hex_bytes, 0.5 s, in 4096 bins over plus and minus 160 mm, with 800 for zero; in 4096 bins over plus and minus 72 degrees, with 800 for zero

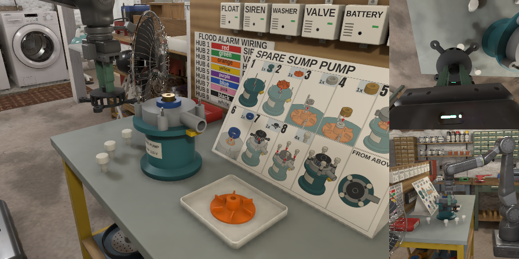R -236 222 783, 0 100 -1, 72 -1 -69, 24. Base. Camera 396, 0 41 91, 100 1 0

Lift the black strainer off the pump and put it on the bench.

75145DC98800800800FFC800800800
